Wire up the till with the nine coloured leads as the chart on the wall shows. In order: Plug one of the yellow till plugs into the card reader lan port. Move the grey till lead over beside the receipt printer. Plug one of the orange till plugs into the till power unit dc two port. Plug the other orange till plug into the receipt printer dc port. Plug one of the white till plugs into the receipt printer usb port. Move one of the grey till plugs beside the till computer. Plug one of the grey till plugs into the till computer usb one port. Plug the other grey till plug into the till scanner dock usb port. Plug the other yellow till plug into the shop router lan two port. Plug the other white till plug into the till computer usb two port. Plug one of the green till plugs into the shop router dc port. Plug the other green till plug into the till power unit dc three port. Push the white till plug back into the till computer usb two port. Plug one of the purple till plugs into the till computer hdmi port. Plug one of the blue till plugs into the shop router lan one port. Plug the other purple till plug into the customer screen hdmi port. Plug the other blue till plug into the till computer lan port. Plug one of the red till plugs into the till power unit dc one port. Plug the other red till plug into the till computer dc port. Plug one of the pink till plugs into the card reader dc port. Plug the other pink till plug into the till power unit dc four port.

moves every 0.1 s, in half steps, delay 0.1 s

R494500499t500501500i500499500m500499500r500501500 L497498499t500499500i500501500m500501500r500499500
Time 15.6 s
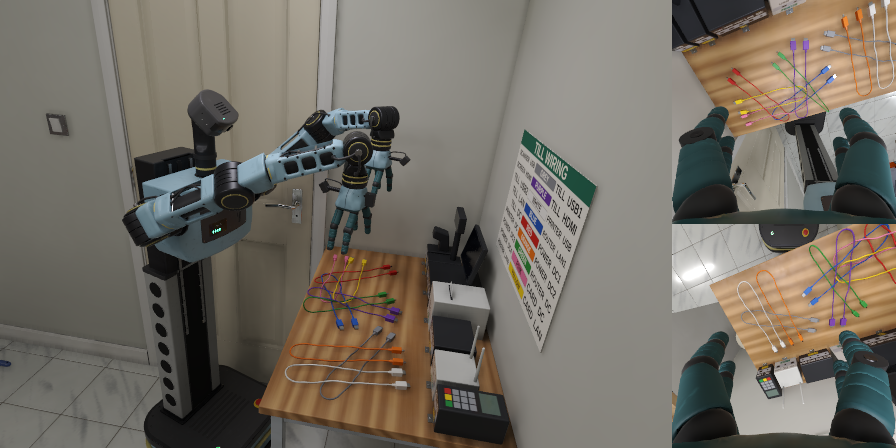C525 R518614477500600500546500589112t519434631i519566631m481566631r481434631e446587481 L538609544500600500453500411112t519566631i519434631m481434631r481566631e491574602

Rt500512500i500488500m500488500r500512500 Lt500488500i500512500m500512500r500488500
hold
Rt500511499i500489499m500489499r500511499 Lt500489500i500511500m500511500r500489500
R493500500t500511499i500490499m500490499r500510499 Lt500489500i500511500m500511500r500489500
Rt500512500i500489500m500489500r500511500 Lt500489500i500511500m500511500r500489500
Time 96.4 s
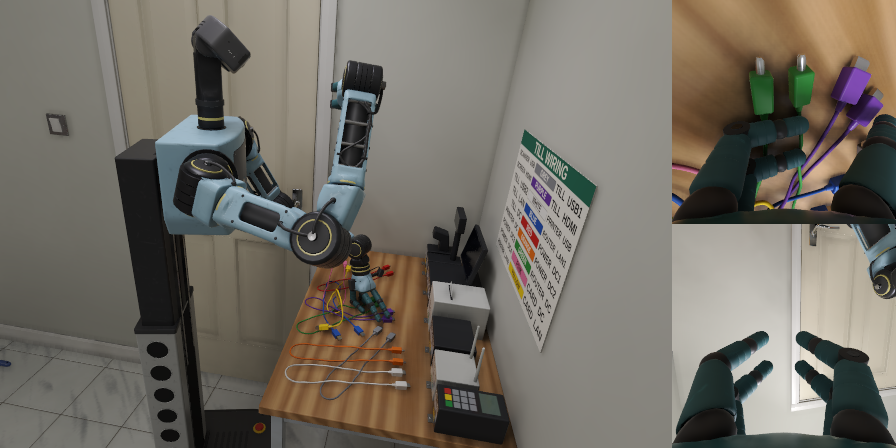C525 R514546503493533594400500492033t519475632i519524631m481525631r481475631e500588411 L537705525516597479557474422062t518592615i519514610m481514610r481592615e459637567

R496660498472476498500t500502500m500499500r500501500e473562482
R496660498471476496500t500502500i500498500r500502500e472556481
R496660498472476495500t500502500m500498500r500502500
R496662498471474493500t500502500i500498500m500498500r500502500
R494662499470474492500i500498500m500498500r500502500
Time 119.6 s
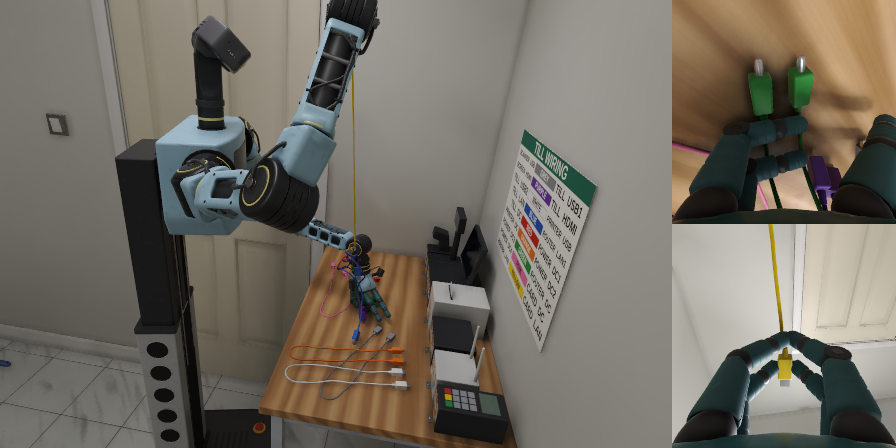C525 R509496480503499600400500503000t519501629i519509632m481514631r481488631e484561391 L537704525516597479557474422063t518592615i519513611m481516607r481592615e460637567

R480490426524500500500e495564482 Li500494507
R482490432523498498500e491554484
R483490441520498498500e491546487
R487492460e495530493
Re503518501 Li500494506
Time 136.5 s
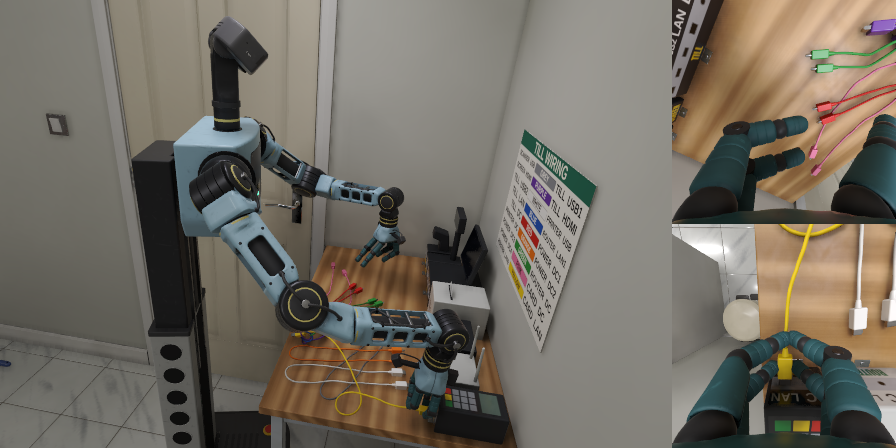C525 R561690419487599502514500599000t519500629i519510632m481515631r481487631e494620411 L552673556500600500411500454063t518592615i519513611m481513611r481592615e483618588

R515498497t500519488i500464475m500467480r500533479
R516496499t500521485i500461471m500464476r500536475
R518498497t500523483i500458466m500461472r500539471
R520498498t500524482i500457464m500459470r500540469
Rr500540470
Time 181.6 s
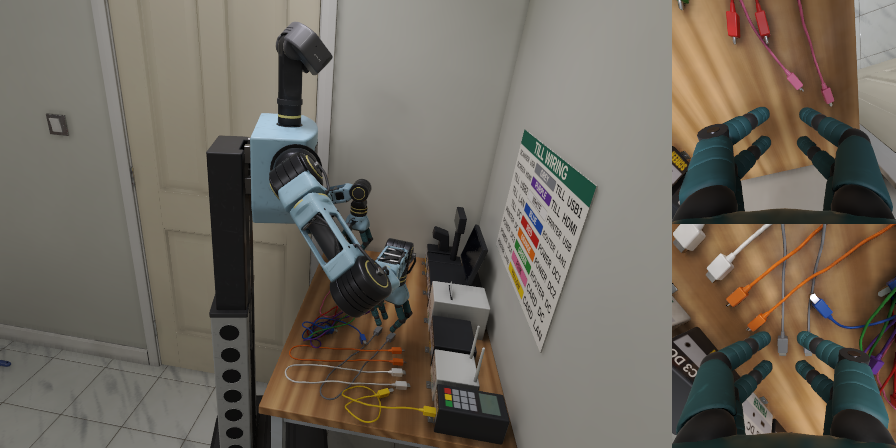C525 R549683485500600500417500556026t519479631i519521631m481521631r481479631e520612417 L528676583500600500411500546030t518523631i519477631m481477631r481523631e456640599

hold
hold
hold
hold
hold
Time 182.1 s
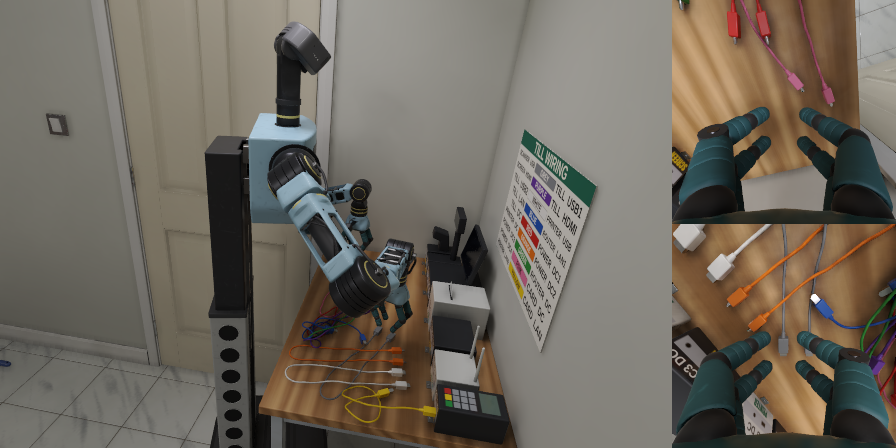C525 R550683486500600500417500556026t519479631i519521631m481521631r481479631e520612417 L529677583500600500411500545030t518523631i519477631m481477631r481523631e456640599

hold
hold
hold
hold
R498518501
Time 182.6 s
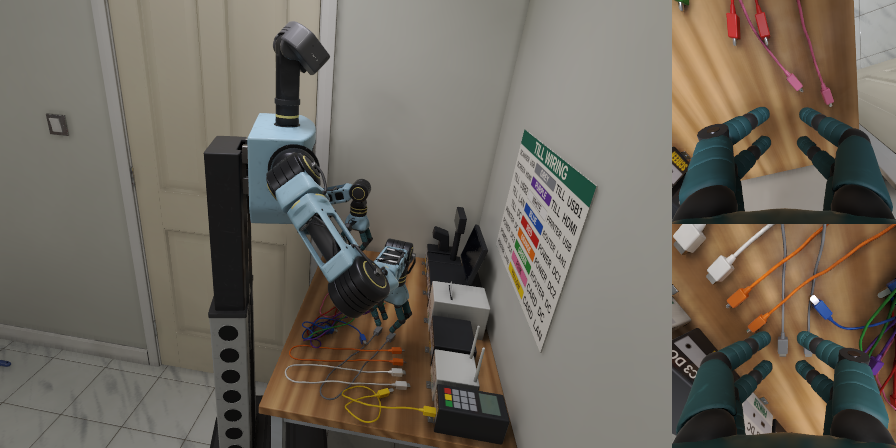C525 R550683486500600500417500556026t519479631i519521631m481521631r481479631e520612417 L529677583500600500411500545030t518523631i519477631m481477631r481523631e456640599

R498538501
R499558503
R502566503500502500500
R501564502
R501554502
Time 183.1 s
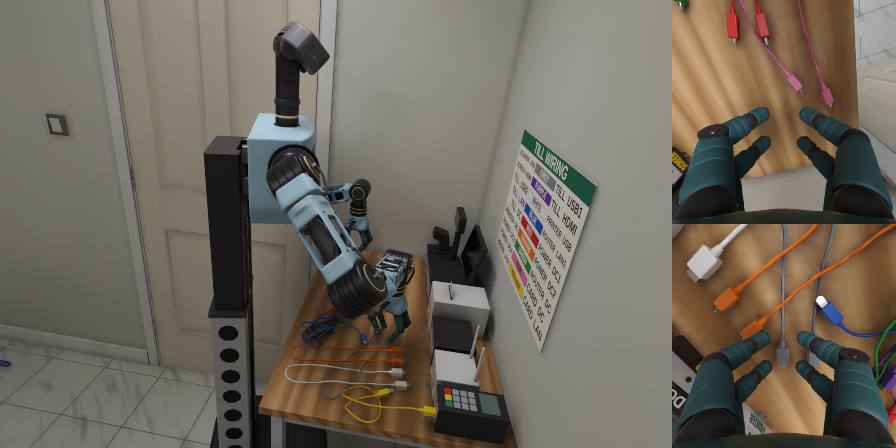C525 R551694486499600500418500557026t519479631i519521631m481521631r481479631e520616421 L529677583500600500411500545030t518523631i519477631m481477631r481523631e456640599

R498534501
hold
hold
hold
R500500500
hold
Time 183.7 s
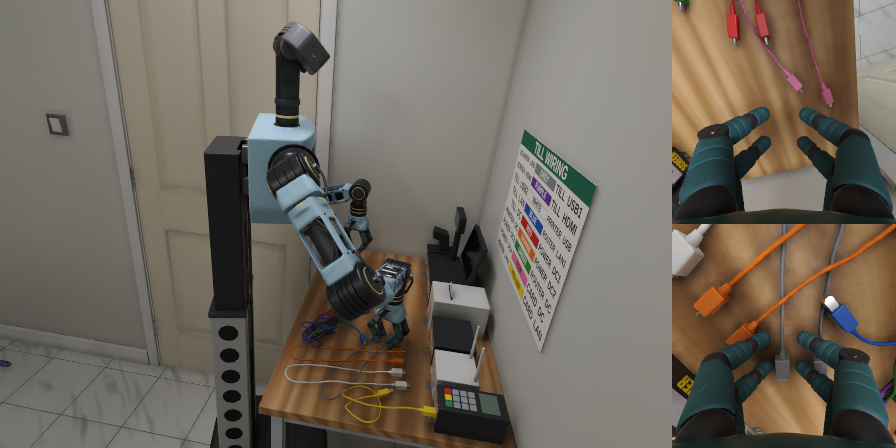C525 R551698486500600500418500557026t519479631i519521631m481521631r481479631e519617422 L529677583500600500411500545030t518523631i519477631m481477631r481523631e456640599

hold
Rt500504500i500496500m500496500r500505500
hold
Rt500504500r500505500
Rt500504500i500496500m500496500r500505500
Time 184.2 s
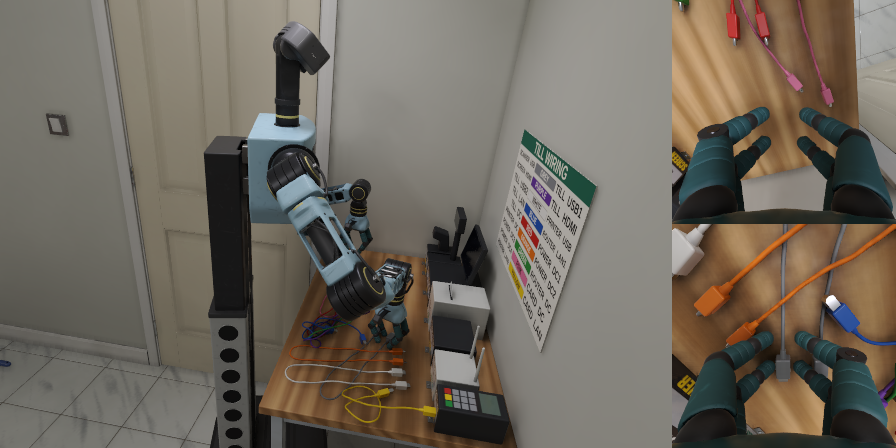C525 R551699486500600500418500557019t519483631i519518631m481518631r481483631e519617422 L529677583500600500411500545030t518523631i519477631m481477631r481523631e456640599

Rt500504500i500496500m500496500r500505500
Rt500504500i500496500r500505500
Rt500504500i500496500m500501500r500500499
Rt500504500i500496500r500499499
Rt500504500i500496500
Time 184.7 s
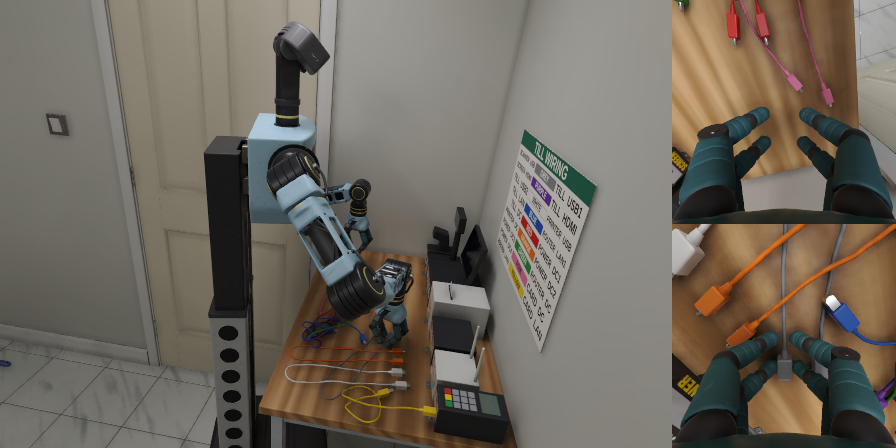C525 R551699486500600500418500557007t519489631i519512631m481517631r481485631e519617422 L529677583500600500411500545030t518523631i519477631m481477631r481523631e456640599

Rt500504500i500496500
Rt500504500i500496500
Rt500504500i500496500
Rt500505500i500496500r500499500
Rt500505500i500495500
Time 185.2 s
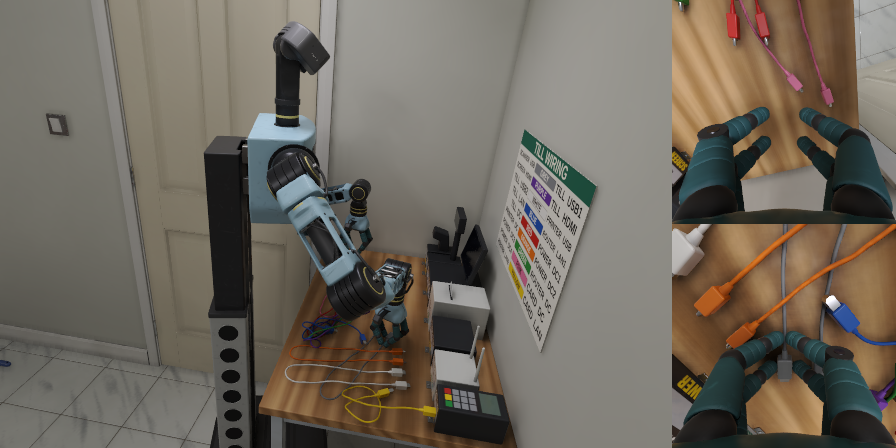C525 R551699486500600500418500557000t519493632i519509632m481517631r481484631e519617422 L529677583500600500411500545030t518523631i519477631m481477631r481523631e456640599

Rt500506499i500494499
Rt500506499i500493499
Rt500511495i500484493m500487496r500512496
Rt500522487i500469480m500471486r500529486
Rt500531477i500457465m500460473r500540473
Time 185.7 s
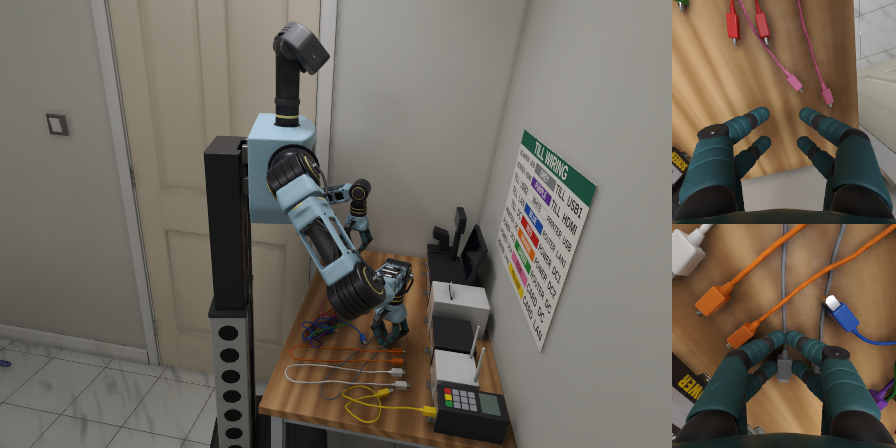C525 R551698486500600500418500557000t519495633i519508632m481514630r481486630e519617422 L529677583500600500411500545030t518523631i519477631m481477631r481523631e456640599

Rt500532477i500457464m500461472r500539472
Ri500458465m500461472
Rt500531478
R497500499
hold
hold
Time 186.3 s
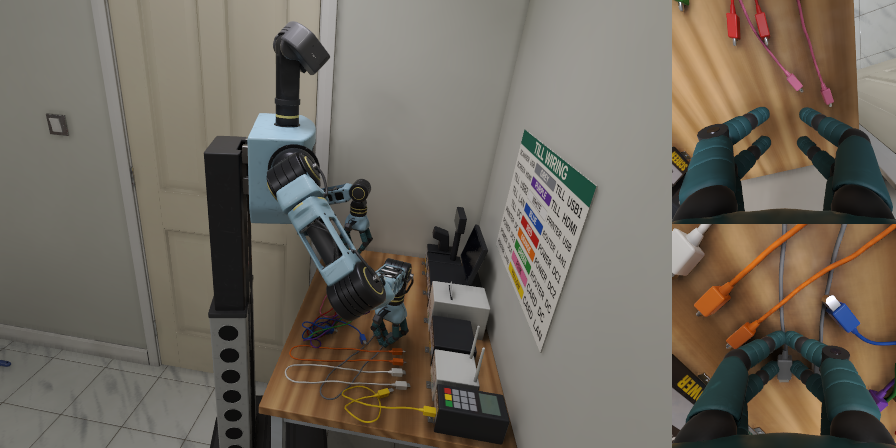C525 R551699486500600500418500557000t519495632i519507632m481514630r481488630e519617422 L529677583500600500411500545030t518523631i519477631m481477631r481523631e456640599

hold
R501494504
R509480516
R518466536500498500500
R524464563500494500500t500528479
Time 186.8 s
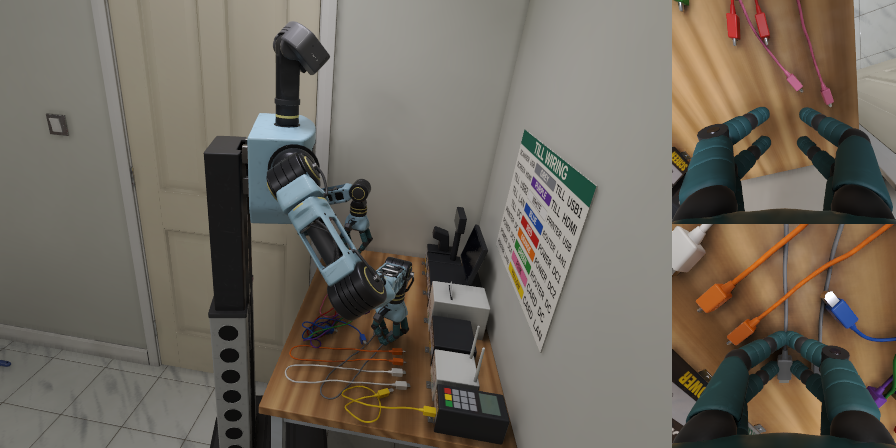C525 R552696488500600500418500557000t519497631i519507632m481514630r481487630e521617423 L529677583500600501411500545030t518523631i519477631m481477631r481523631e456640599

R528472585500488500500
R528484597500486500500
R527490603500484500500
R526496604502484499500
R526496604502482499500
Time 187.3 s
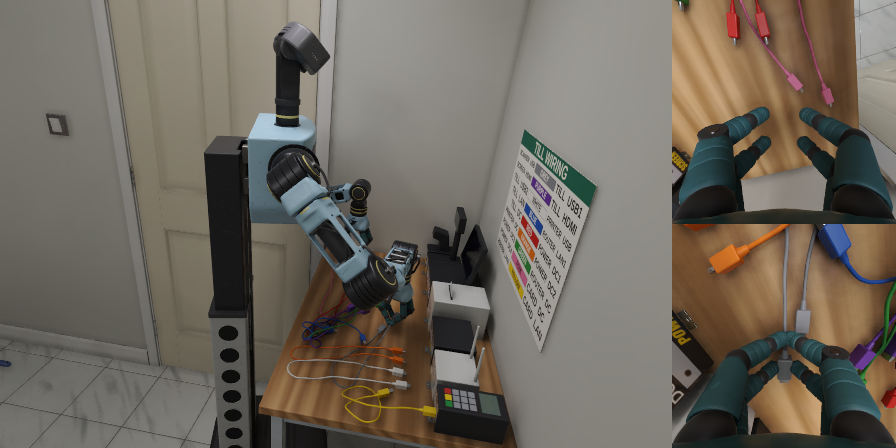C525 R558693507499600500413499549000t519498631i519507632m481514630r481487630e529621439 L529677583500600501411500545030t518523631i519477631m481477631r481523631e456640599

R526498604502482499500
R527500603501484497500
R526508601501486497500
R525518592501488497500
R520530571
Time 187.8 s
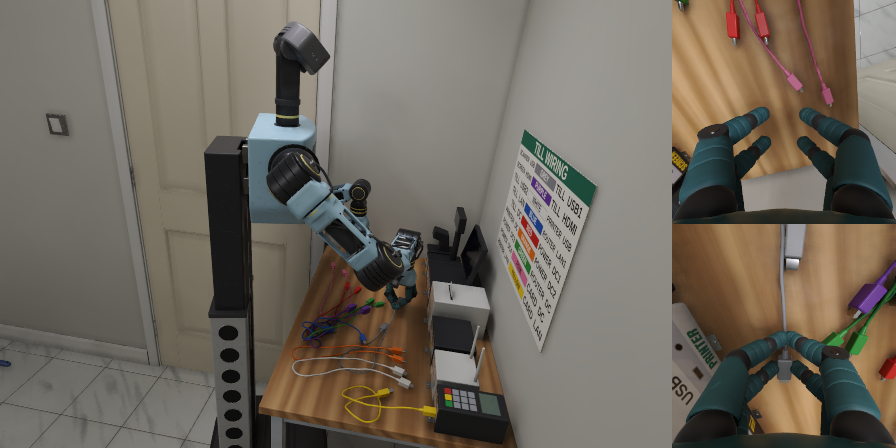C525 R564694528499600500408500539000t519498631i519507632m481514630r481487630e534622460 L529677583500600500411500545030t518523631i519477631m481477631r481523631e456640599

R514532549
hold
hold
hold
R499500498
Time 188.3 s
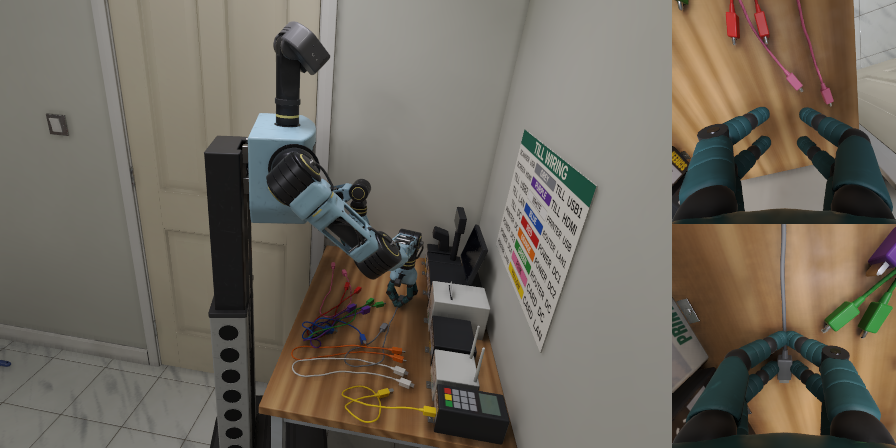C525 R566698535500600500407500537000t519498631i519507632m481514630r481487630e534622469 L529677583500600500411500546030t518523631i519477631m481477631r481523631e456640599

hold
hold
hold
hold
hold
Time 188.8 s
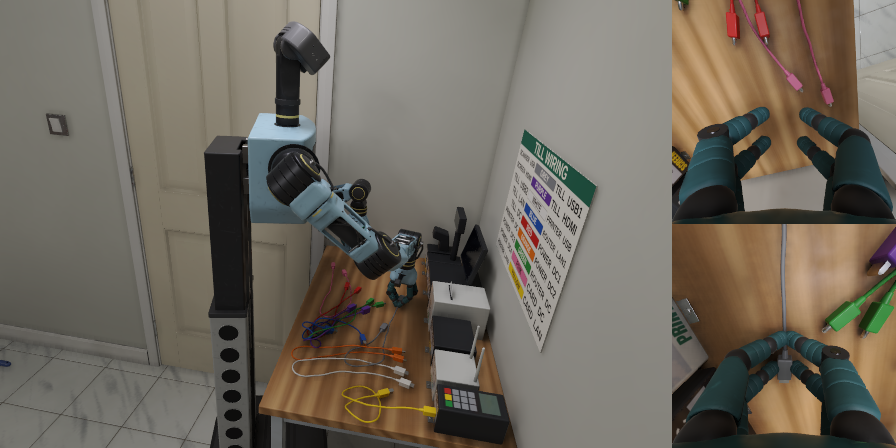C525 R566698535500600500407500538000t519498630i519507632m481514630r481487630e534622469 L529677583500600500411500545030t518523631i519477631m481477631r481523631e456640599

hold
hold
hold
hold
hold
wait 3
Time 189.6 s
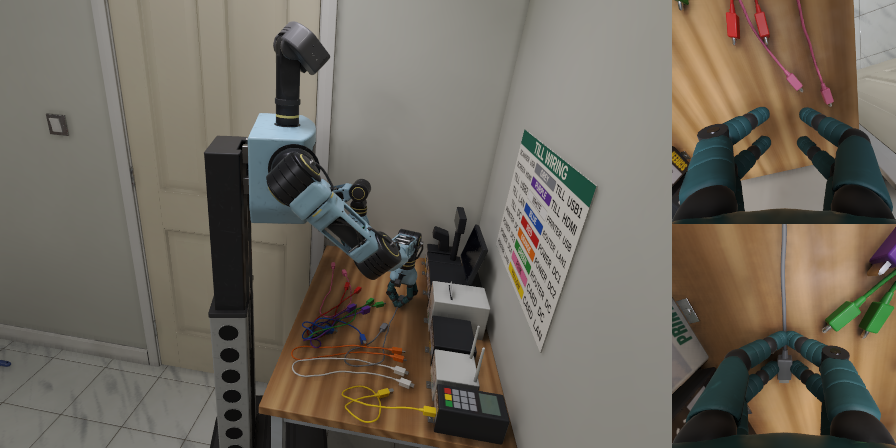C525 R566698535500600500407500538000t519498630i519507632m481514630r481487630e534622469 L529677583500600500411500545030t518523631i519477631m481477631r481523631e456640599

hold
hold
hold
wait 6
Rt500528480
hold
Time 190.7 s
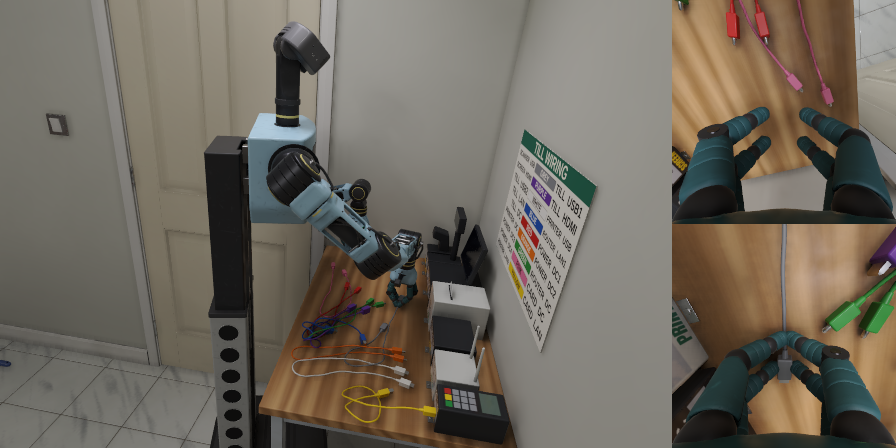C525 R566698535500600500407500538000t519498630i519507632m481514630r481487630e534622469 L529677583500600500411500545030t518523631i519477631m481477631r481523631e456640599

hold
hold
hold
hold
hold
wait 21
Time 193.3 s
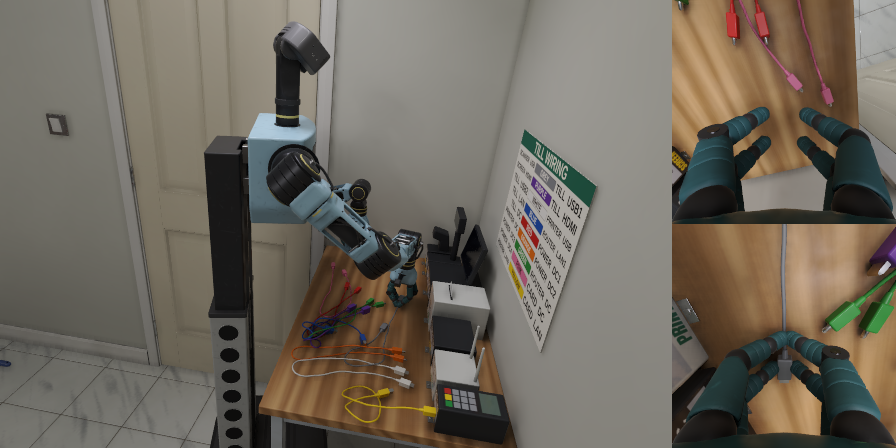C525 R566698535500600500407500538000t519498630i519507632m481514630r481487630e534622469 L529677583500600500411500545030t518523631i519477631m481477631r481523631e456640599

hold
hold
hold
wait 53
Rt500527481i500460467m500462473r500537474
Rt500516489i500471480m500471484r500527484
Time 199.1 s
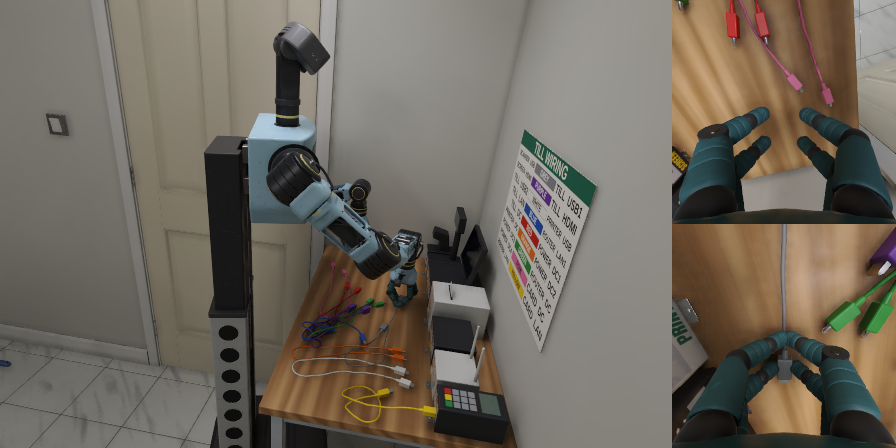C525 R566698535500600500407500538000t519498630i519507632m481514630r481487630e534622469 L529677583500600500411500545030t518523631i519477631m481477631r481523631e456640599

Rt500496498i500495495m500492496r500507497
Rt500483500i500513499m500506500r500493501
Rt500482501i500515500m500508501r500491501
Rm500508501r500491501
Rt500495501m500504501r500495501
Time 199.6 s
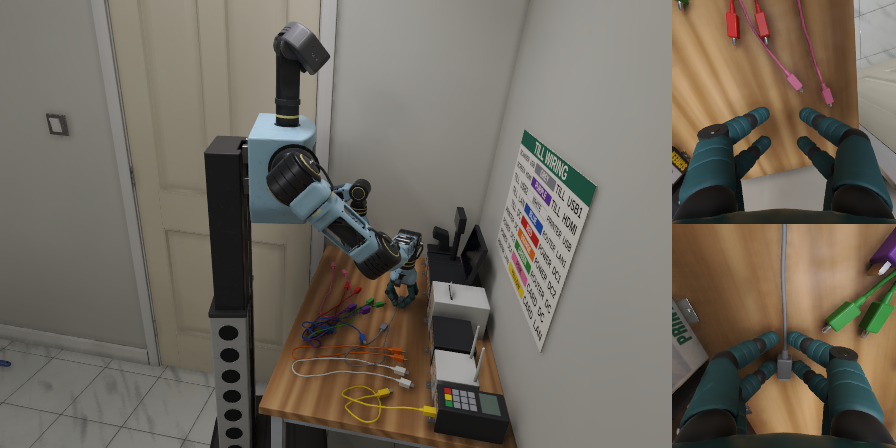C525 R566698535500600500407500538019t519481631i519517631m481519631r481481631e534622469 L529677583500600500411500545030t518523631i519477631m481477631r481523631e456640599

Rm500501500r500499500
hold
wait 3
R499494498
R499470498
R497444492500504500500
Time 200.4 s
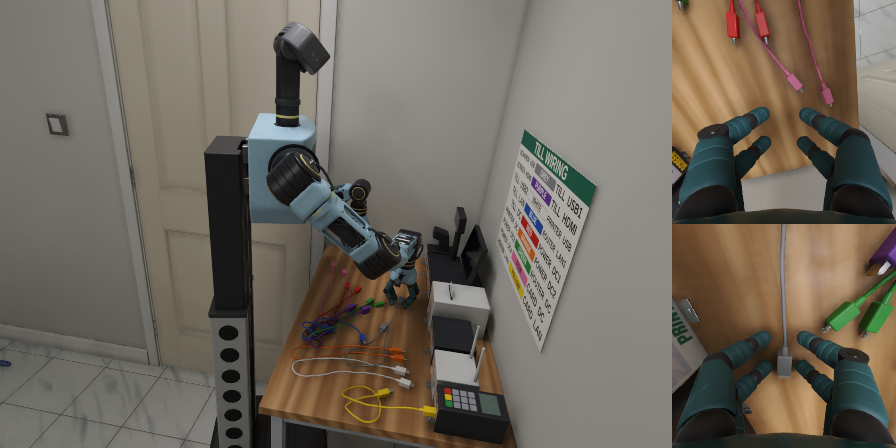C525 R566697535500600500407500538026t519479631i519521631m481521631r481478631e534622468 L529677584500600500411500545030t518523631i519477631m481477631r481523631e456640599

R490416468500520500500
R483408437501540502500
R472422400501564502500
R466448373499584503500
R460470358499594503500
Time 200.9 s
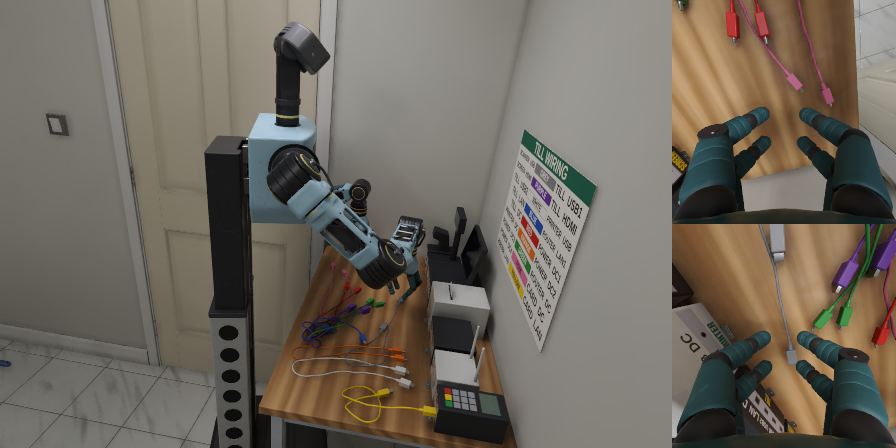C525 R563682522501600501423500564026t519479631i519521631m481521631r481478631e533621450 L529677584500600500411500546030t518523631i519477631m481477631r481523631e456640599

R461480352498600501500
R460482350497600502500
R461484352497600502500e431476375
R459488353498598504500
R461498364499592503500
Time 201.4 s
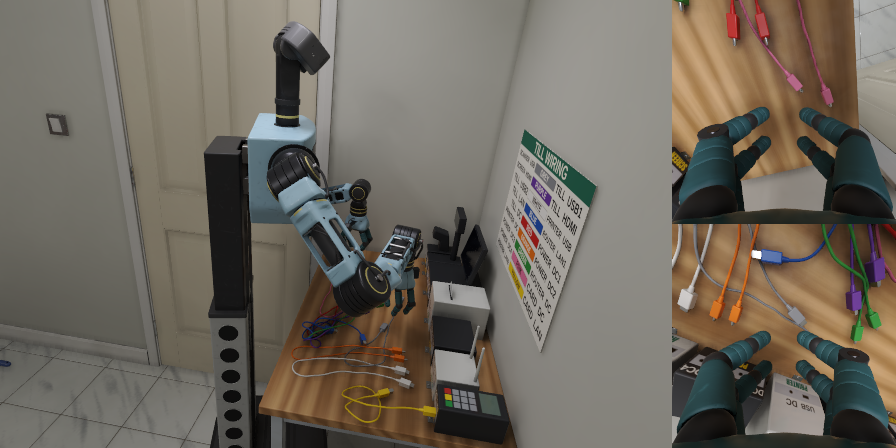C525 R555678492501600501482499598026t519479631i519521631m481521631r481478631e520619424 L529677583500600500411500545030t518523631i519477631m481477631r481523631e456640599

R470518397498570501500
R480534433498544501500
R490532468498522501500
hold
hold
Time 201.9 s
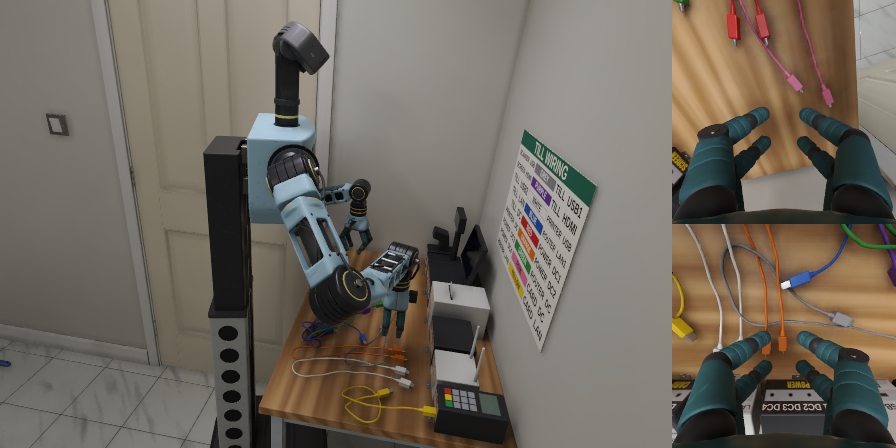C525 R551682478500600501515499599026t519479631i519521631m481521631r481478631e511615414 L529677583500600500411500545030t518523631i519477631m481477631r481523631e456640599

hold
hold
R496520501t500502500i500499500m500499500r500501500
R495540503t500505498i500494498m500493498r500507498
R495560503t500501500i500499500m500499500r500501500
R496568505m500500501r500501500
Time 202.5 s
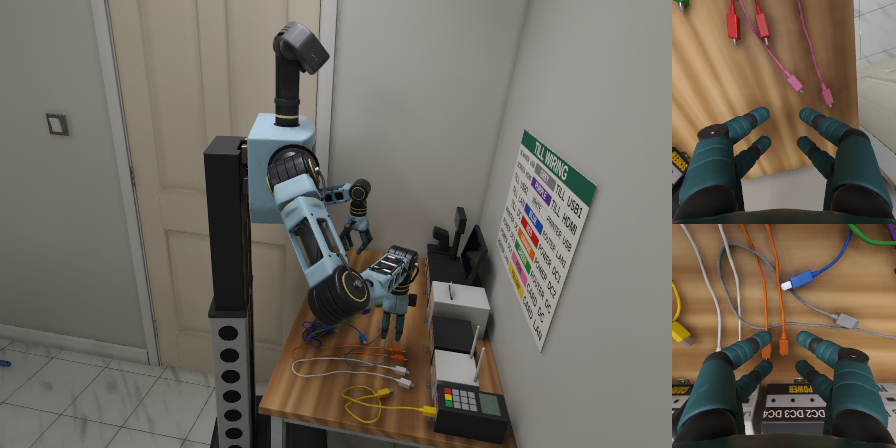C525 R551688478500600500516500599020t519482630i519518630m481518630r481482630e511617415 L529677583500600500411500545030t518523631i519477631m481477631r481523631e456640599

R493566505i500501501
R495556503
R494536502
R496518501
hold
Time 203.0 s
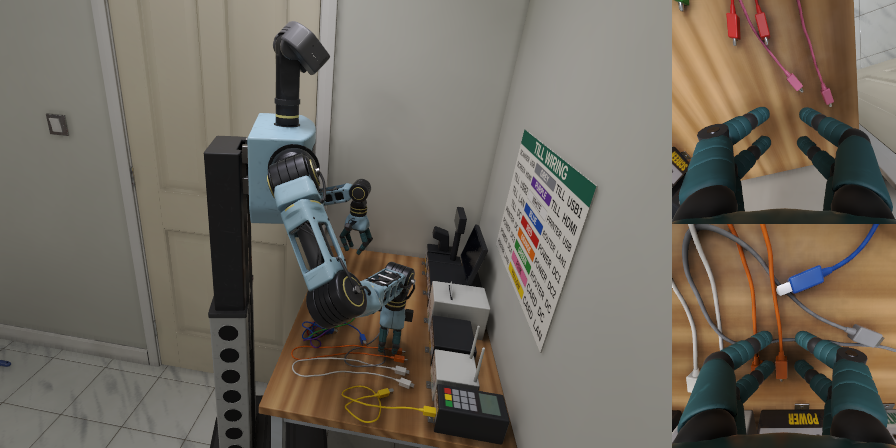C525 R551698478500600500516500599023t519480631i519519631m481520632r481481631e510620418 L529677583500600500411500545030t518523631i519477631m481477631r481523631e456640599

hold
hold
Rt500506500i500495500m500494500r500504501
hold
Rt500506499i500495500m500494499r500504500
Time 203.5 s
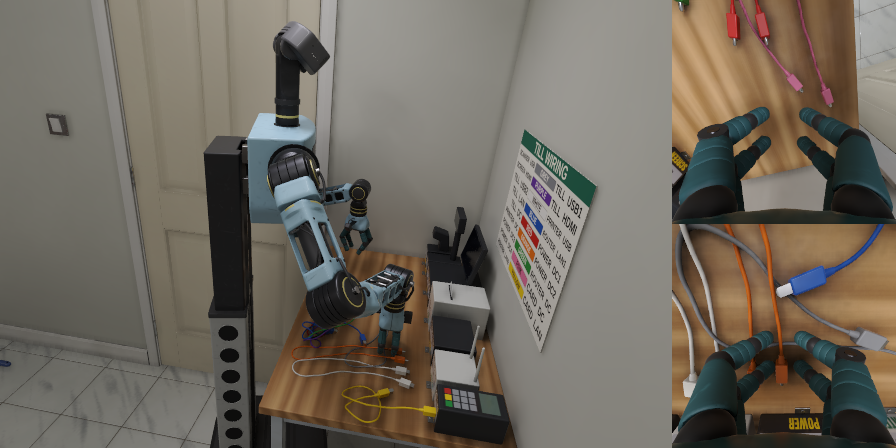C525 R550699478500600500516500599016t519485631i519516631m481516632r481483631e510620418 L529677583500600500411500545030t518523631i519477631m481477631r481523631e456640599

Rt500506500i500495500m500494500r500506500
Rt500505500i500495500m500494500r500506500
Rt500505500i500495500m500499500r500501500
Rt500505500i500495500m500500499r500500499
Rt500505500i500495500
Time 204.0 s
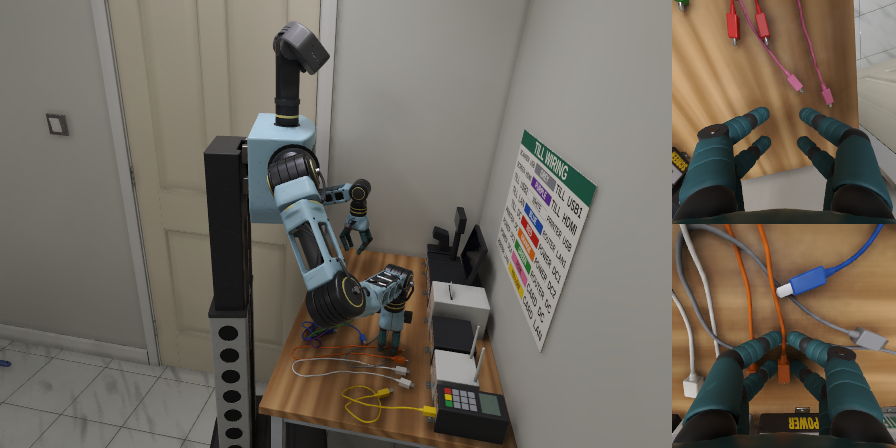C525 R550699478500600500516500599001t519492632i519510631m481514632r481485632e510620418 L529677583500600500411500545030t518523631i519477631m481477631r481523631e456640599

Rt500506500i500495500
Rt500507499i500494499
Ri500492499
Rt500509496i500488495m500490497r500510497
Rt500520488i500471483m500473486r500526487
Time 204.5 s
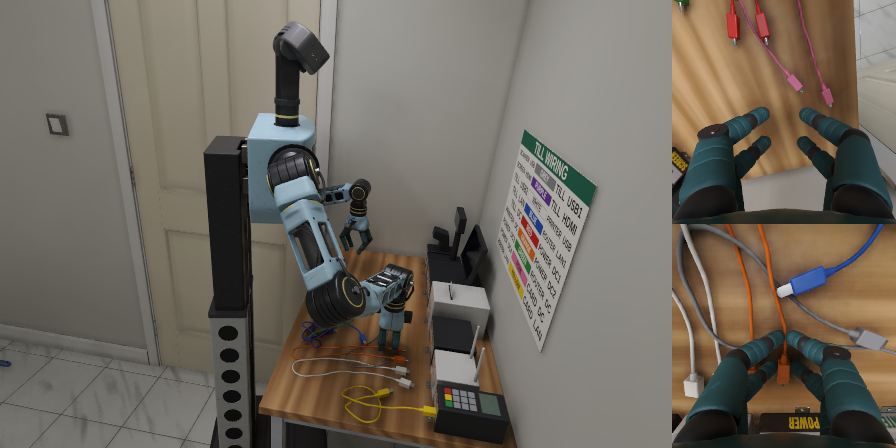C525 R550698478500600500516500599000t519494633i519509633m481513631r481486631e510620418 L529677583500600500411500545030t518523631i519477631m481477631r481523631e456640599

Rt500530479i500459468m500461473r500539474
R498496501t499532477i500457464m500459469r500541470
R498472501r500540470
R501442502
R508410512i500460466
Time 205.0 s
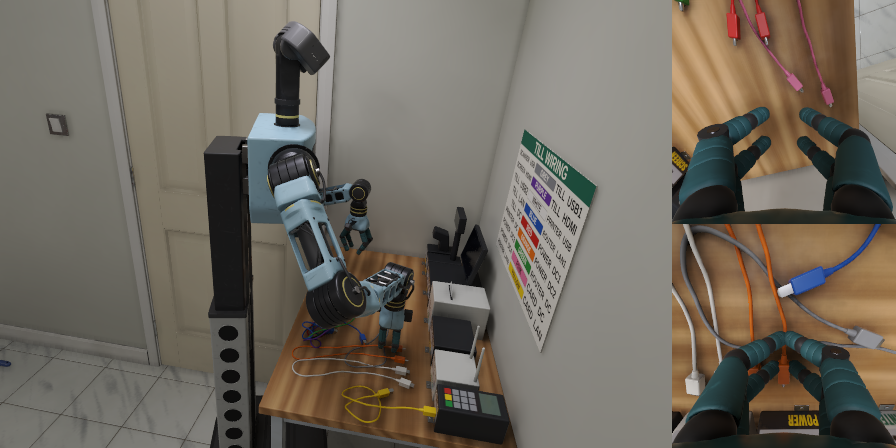C525 R550695479500600500515500599000t519497631i519506631m481511631r481488631e510619417 L529677583500600500411500545030t518523631i519477631m481477631r481523631e456640599

R518398526
R543434548
R564486558
R571530546
R563548524
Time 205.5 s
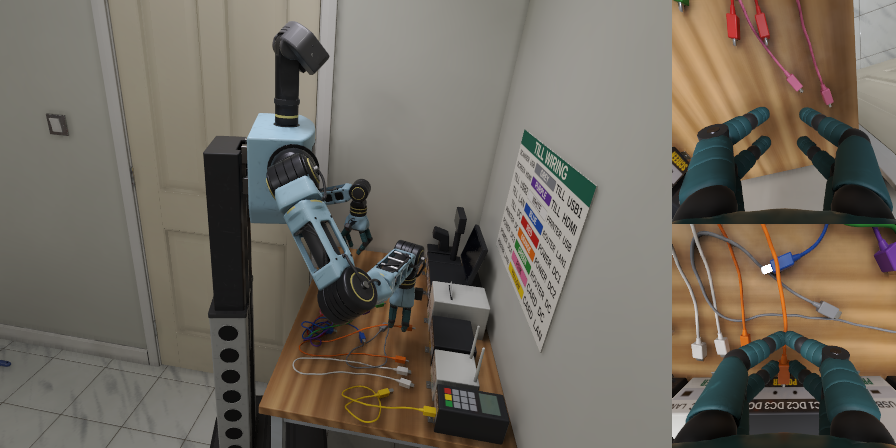C525 R560685487499600500516500599000t519497631i519506631m481511631r481488631e517621424 L529677583500600501411500545030t518523631i519477631m481477631r481523631e456640599

R539538507
R519520499
hold
hold
hold
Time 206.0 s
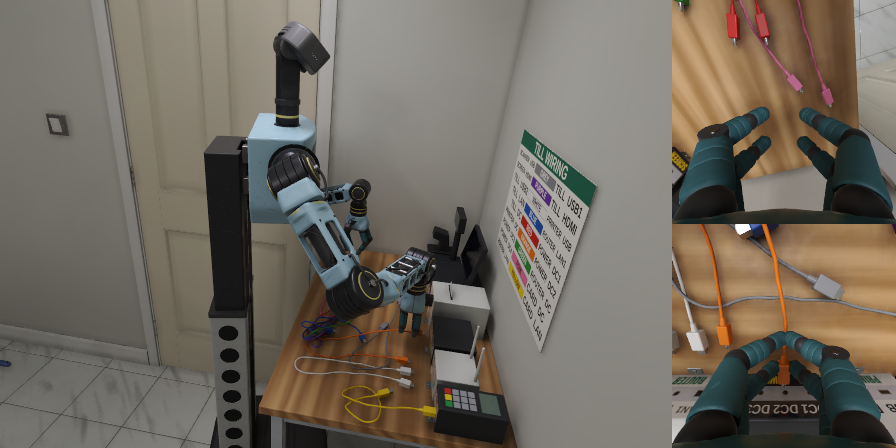C525 R565690487500600500515500599000t519497631i519506631m481511631r481488631e519622427 L529677583500600500411500545030t518523631i519477631m481477631r481523631e456640599

hold
R498500501e492512506
Re472534519
Re450556537
Re436566552
R497500499499502498500e431568565
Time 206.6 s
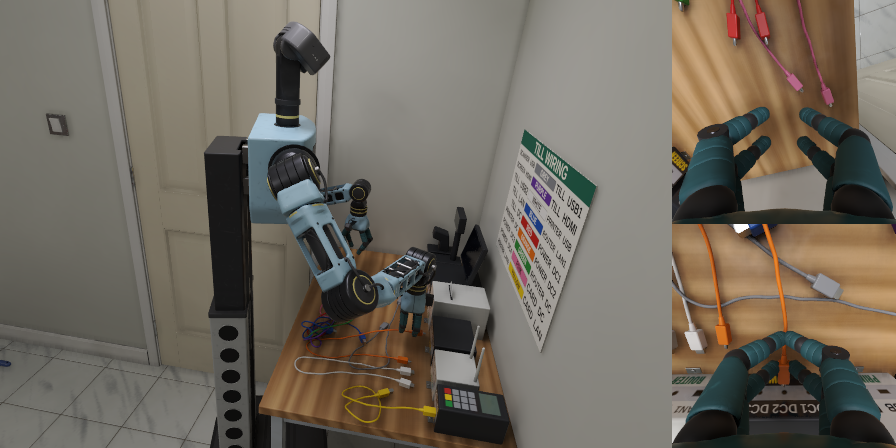C525 R565690488500600501515499599000t519497631i519506631m481511631r481488631e513629432 L529677583500600500411500545030t518523631i519477631m481477631r481523631e456640599

Re430566575
Re431560587
Re432552596
Re448536582
R495502496t500528480
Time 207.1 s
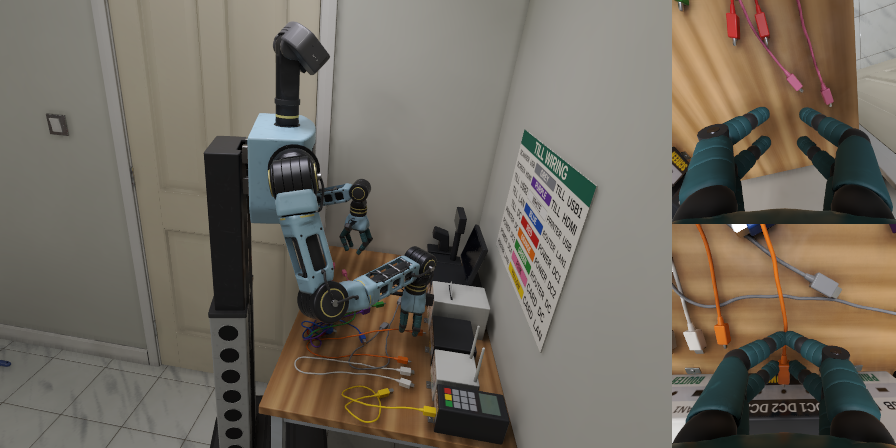C525 R565690488500600501516499599000t518497631i519506631m481511631r481488631e499641448 L529677583500600500411500545030t518523631i519477631m481477631r481523631e456640599

hold
hold
hold
hold
hold
